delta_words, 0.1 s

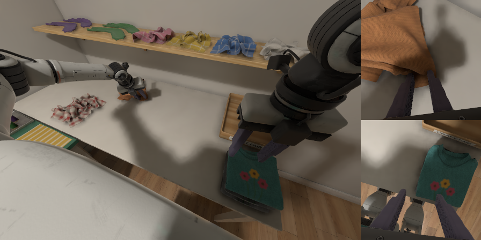R 171 290 137, 0 100 0, 98 0 -22, 61. L -243 481 605, 8 88 46, 96 -20 21, 27. Base. Head 24 49. Camera 1282, 0 76 65, 100 0 0

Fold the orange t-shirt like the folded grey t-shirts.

R right 0 L left 4 down 1 near 7 cw 2 tipright 3 open 1 B500500500
